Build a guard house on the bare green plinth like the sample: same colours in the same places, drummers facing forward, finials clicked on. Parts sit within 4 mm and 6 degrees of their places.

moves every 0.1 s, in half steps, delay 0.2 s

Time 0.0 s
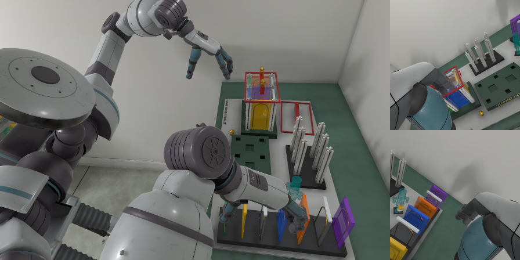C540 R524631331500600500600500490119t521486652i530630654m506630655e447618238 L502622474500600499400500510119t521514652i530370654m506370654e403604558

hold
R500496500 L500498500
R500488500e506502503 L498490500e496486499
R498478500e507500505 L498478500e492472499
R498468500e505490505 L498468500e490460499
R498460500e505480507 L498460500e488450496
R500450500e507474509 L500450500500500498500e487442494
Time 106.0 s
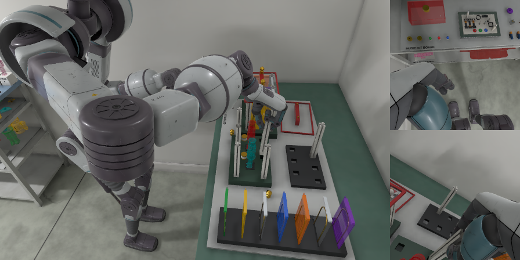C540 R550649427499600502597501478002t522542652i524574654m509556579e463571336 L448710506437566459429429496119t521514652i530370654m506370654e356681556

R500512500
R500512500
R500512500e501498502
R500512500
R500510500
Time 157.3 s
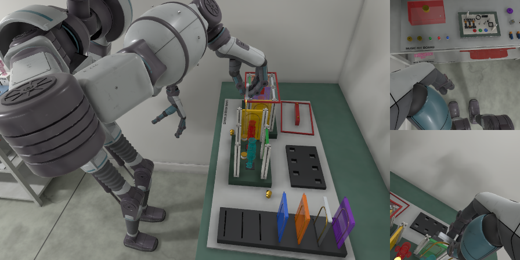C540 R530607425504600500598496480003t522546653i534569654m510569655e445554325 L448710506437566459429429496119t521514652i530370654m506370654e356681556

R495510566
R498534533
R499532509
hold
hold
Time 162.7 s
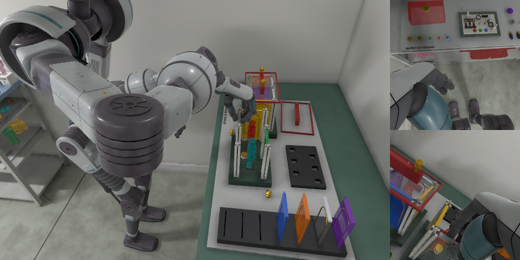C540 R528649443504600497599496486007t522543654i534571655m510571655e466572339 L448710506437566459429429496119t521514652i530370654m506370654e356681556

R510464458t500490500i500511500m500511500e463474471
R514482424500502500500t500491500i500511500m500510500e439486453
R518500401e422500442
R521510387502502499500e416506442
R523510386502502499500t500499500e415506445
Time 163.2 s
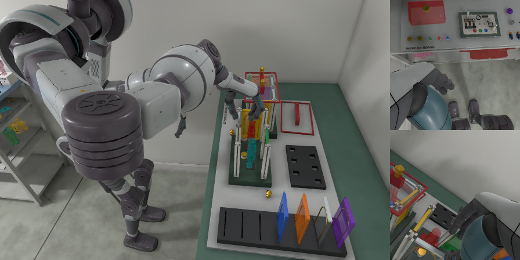C540 R531641431504600497599495485035t521530653i534585654m510586655e459567333 L448710506437566458429429496119t521514652i530370654m506370654e356680556

R522508389m499500500e417506452
R522506391e420506460
R522508389500502500500e427506466
R521512387e434506472
R521512387502502499500e437506475
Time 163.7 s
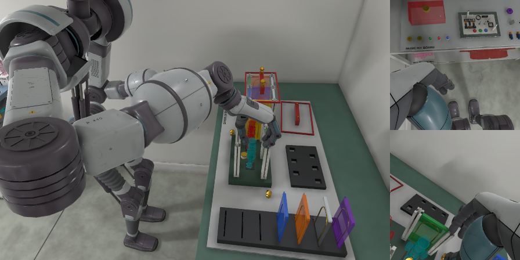C540 R537643402504600498599496484038t521528653i534587654m509588655e437569319 L448710506437566458429429496119t521514652i530370654m506370654e356681556

R524506388501502497500e440504478
R522508389e449506483
R520508390500502500500e454504486
R520508391502504499500e462504489
R520512396e469504493
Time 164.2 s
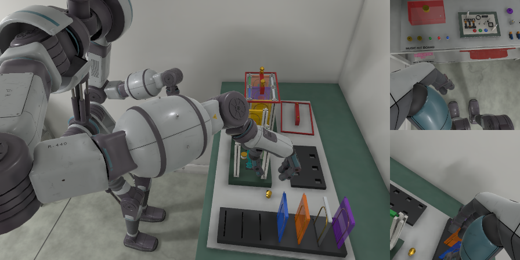C540 R542646372504600499598496483038t521528653i534587654m509588655e421570313 L448710506437566458429429496119t521514652i530370654m506370654e356681556

R516518419
R510524449
R504522477
hold
R500498500
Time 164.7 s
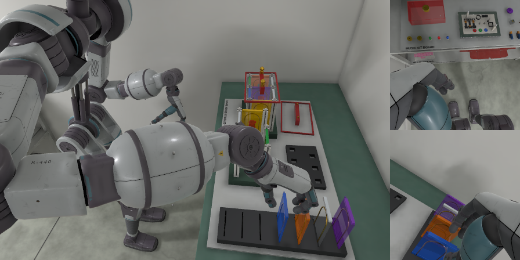C540 R546651351504600500598496481038t521528653i534587654m509588655e415571311 L448710505437566459429429496119t521514652i530370654m506370654e356680556

hold
hold
R505508509501500502500t500503500i500499500m500498500
R511514517501500504500t500506500i500495500m500495500
R512518519500500504500m500495500
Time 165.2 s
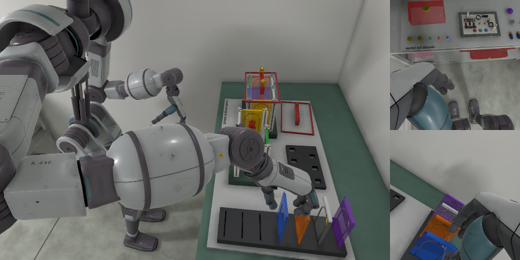C540 R546651351505600500598495481038t521529653i534587654m509588655e414572311 L448710506437566459429429496119t521514652i530370654m506370654e356680556

R511520517t500505500i500495500m500494500
R507524512501500502500t500504500i500495500m500494500
R503524507t500504500i500495500m500494500
R501514504t500505500i500495500m500494500
Rt500505500i500495500m500494500
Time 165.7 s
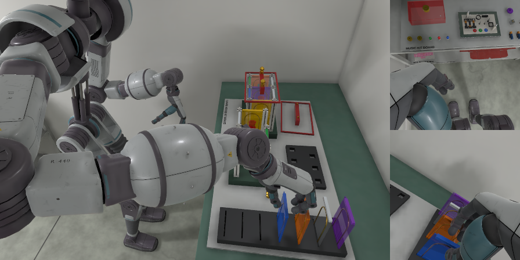C540 R549656355501600500598499481022t522536653i534580655m509579655e420573313 L448710506437566459429429496119t521514652i530370654m506370654e356680556

Rt500505500i500495500m500494500
Rt500505500i500495500m500494500
Rt500505500i500495500m500494500
Rt499503500i499495500m500497500
Rt500500499i499494500m500500499
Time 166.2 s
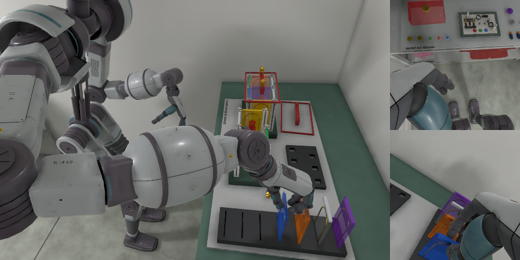C540 R549657355502600500598498481007t522543654i534572655m509570655e421573313 L448710506437566459429429496119t521514652i530370654m506370654e356680556

R500496500i500494500
R500480500t500509498i500498499m500495498
R500460500t501517496i499497498m500492497e495482498
R500444500t502521494i498495497m499490497
R500434500i498493497m499490496
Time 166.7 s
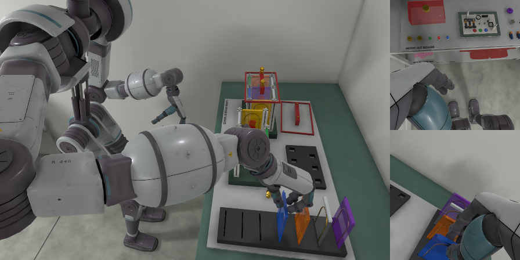C540 R549654355502600500598498481004t522544654i534568655m509568655e420573313 L448710505437566459429429496119t521514652i530370654m506370654e356680556

R501414502t501517494i498491496
R500402504e491468499
R501394515
R500398528
R500412551500500500500
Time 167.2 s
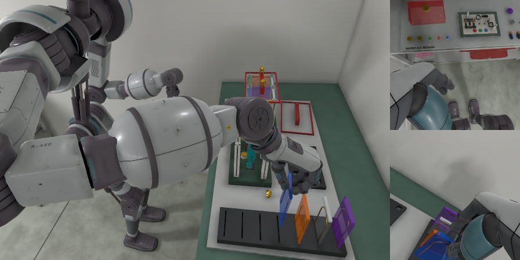C540 R549633356502600500598498481002t522545653i534569654m509568655e418567312 L448710505437566458429429496119t521514652i530370654m506370654e356680556

R504424571
R505446590e545470517
R505464603498500501500e555472522
R505476607e561474526
R505480609499500498500e562478528
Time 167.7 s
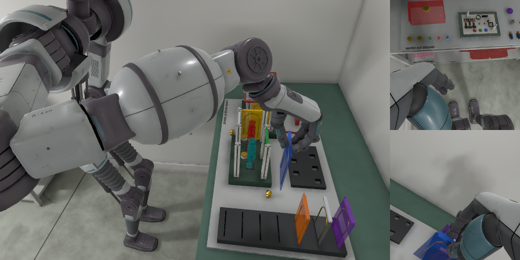C540 R549614373503600500598498481002t522545653i534569654m509568655e423560315 L448710505437566459429429496119t521514652i530370654m506370654e356680556

R505486607e563476531
R503488608i499492497m499490494e567476536
R505484607e569476540
R506488609e570476544
R506486609e572478549
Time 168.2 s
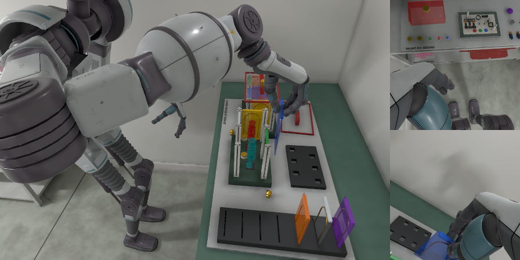C540 R551609402503600499598496481002t522545653i534568654m509568655e440553323 L448710505437566459429429496119t521514652i530370654m506370654e356681556

R505484607501500497500e570476554
R504486606e570478559
R502486600e566478560
R501504575e550490545
R502522544
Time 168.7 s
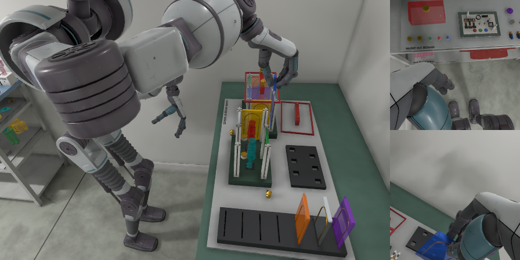C540 R552605430504600500598496481002t522545653i534568654m509568654e459547336 L448710506437566459429429496119t521514652i530370654m506370654e356681556

R502520516
hold
R499500498
hold
hold
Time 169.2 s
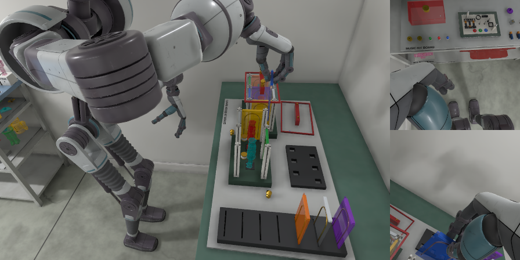C540 R552608439504600500598496481002t522545653i534568654m509568654e467547343 L448710505437566459429429496119t521514652i530370654m506370654e356681556

hold
hold
R499500498498498501500
R499500498498496501500
R500500500498496501500
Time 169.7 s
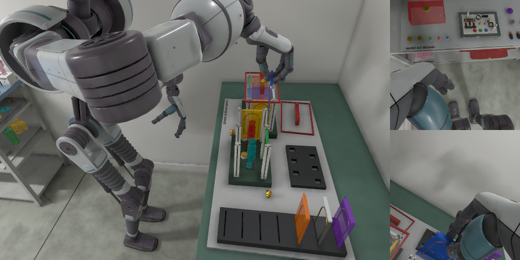C540 R552608439504600500598496481002t522545653i534568654m509568654e467547343 L448710506437566459429429496119t521514652i530370654m506370654e356681556

R500500500499496503500
R500500500497496503500
R500498500497496503500
R500500500498494501500
R500500500498494501500
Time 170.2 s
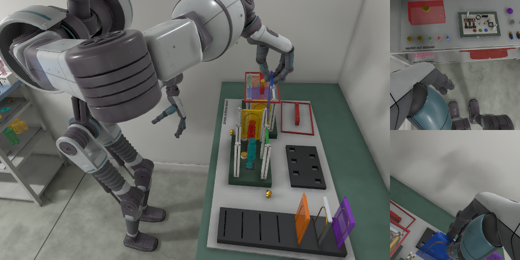C540 R552608439502600498599497485002t522545653i534568654m509568654e467547343 L448710506437566459429429496119t521514652i530370654m506370654e356681556

R500504500
R500508500
R500512500
R500512500
R500512500
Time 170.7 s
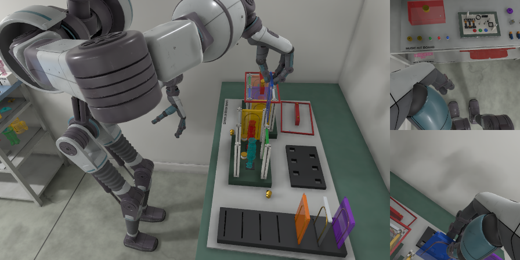C540 R552609439502600497599498488002t522545653i534568654m509568654e467547343 L448710506437566459429429496119t521514652i530370654m506370654e356681556

R500512500
R500512500
R500510500
R500512500
R500512500
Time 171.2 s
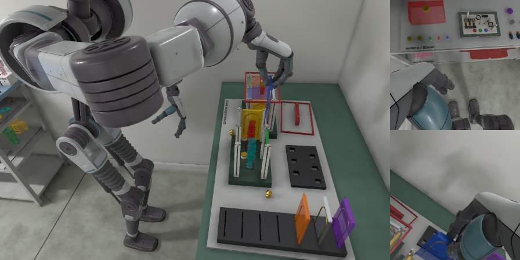C540 R552612439502600497599498488002t522545653i534568654m509568654e467549343 L448710506437566459429429496119t521514652i530370654m506370654e356681556

R500512500e501500502
R500508500
R500504500
hold
hold
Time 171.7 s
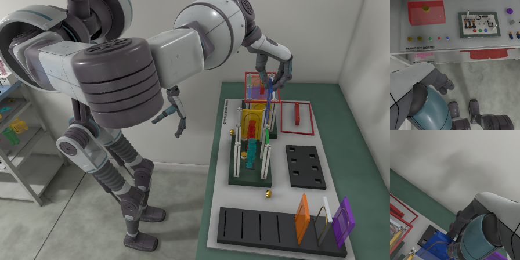C540 R552615439502600497599498488002t522545653i534568654m509568654e467549343 L448710506437566459429429496119t521514652i530370654m506370654e356680556

hold
R500522500
R500548500
R500568500e509530501
R502570499e509530501
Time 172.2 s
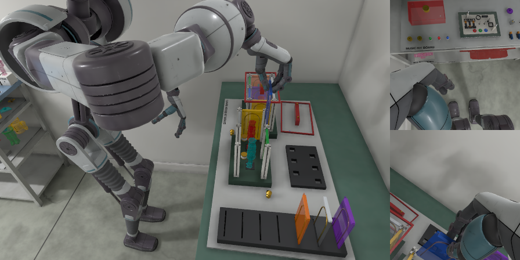C540 R552618439502600497599498488002t522545653i534568654m509568654e467550343 L448710506437566459429429496119t521514652i530370654m506370654e356680556

R500570500e510536503
R500572500e507538502
R500572500e508536503
R500572500e508536503
R498564501e508534503
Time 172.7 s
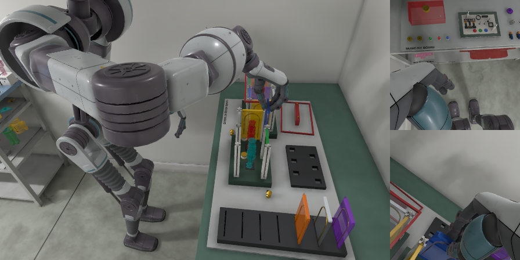C540 R552637439502600497599498488002t522545653i534568654m509568654e470560343 L448710506437566459429429496119t521514652i530370654m506370654e356681556

R501544502e505524502
R500532500e503516503
R498520501
R500506500
hold
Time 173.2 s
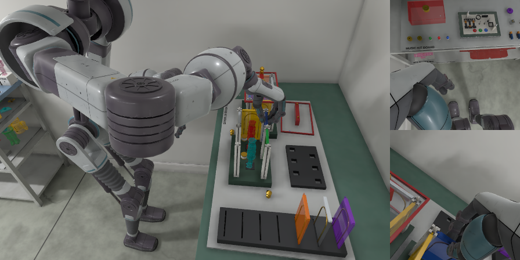C540 R552650439502600497599498488002t522545653i534568654m509568654e472567344 L448710506437566459429429496119t521514652i530370654m506370654e356681556

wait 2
Rt501509498i499496499m499495498
R500502500t500500501i500499500m500499500
Rt500499500i500501500m500501500
hold
R500500500t500500499i500502500m500501500
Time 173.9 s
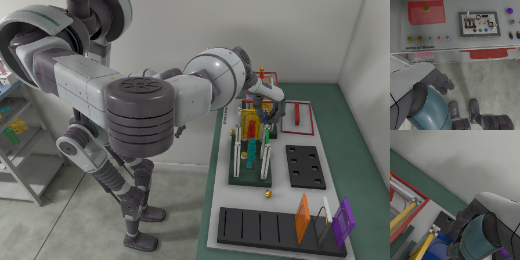C540 R552650439502600497599498488005t522543654i534569655m509568655e472567344 L448710506437566459429429496119t521514652i530370654m506370654e356680556

R500494500m500501500
R500476500t500496500i500505500m500506500
R500460496t500492500i500508500m500510500
R502456482t500490500i499511500m500512500
R503464463500502500500t500490499i499511500m500511500e474478476
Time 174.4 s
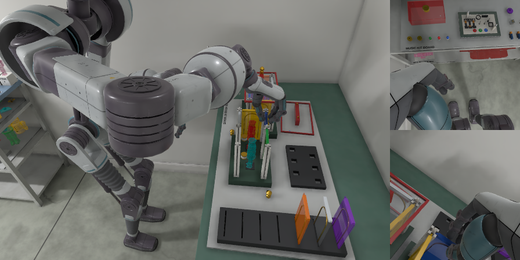C540 R552647439502600497599498488012t522541654i534573655m509573654e471567344 L448710506437566459429429496119t521514652i530370654m506370654e356680556

R505482430502502499500i500509500m500508500e455488460
R508498403502502499500i500505500e439500446
R508510388e430508441
R508510388502502499500e433508449
R509508389502504499500e433508453
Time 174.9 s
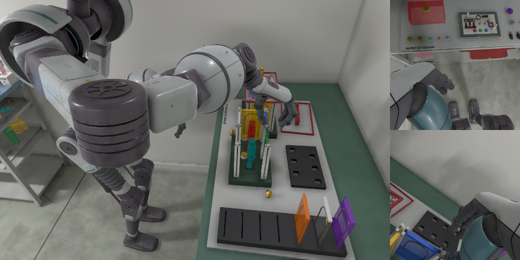C540 R554642422502600497599497487036t522529653i534587655m510586655e462563336 L448710506437566458429429496119t521514652i530370654m506370654e356680556

R510508391e434510457
R510506391501502497500e439508463
R507512390e440510465
R508508388501504497500e444508470
R508508388e450508476
